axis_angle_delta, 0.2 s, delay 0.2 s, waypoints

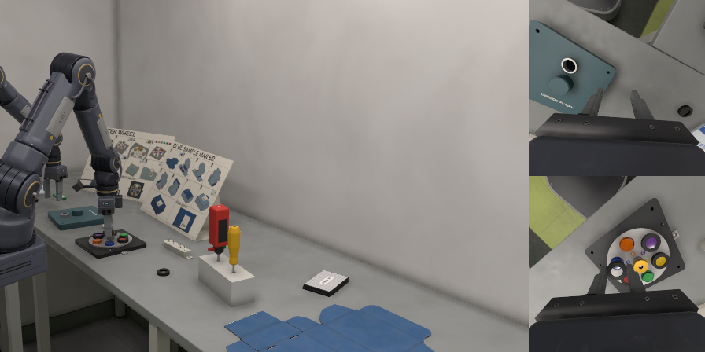R 403 -155 66, 0 0 -100, 70 71 0, 34. L 517 275 73, 0 0 -100, -8 100 0, 51. Base. Camera -678 -1422 651, 82 52 -24, 55 -84 4

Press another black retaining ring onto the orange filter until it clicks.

right position: 0.0 0.0 0.0; gripper: 2.4
left position: 2.7 10.1 -0.7; rotation: -0.05 0.04 -1.00 1.5
base: 0.0 0.1 0.0
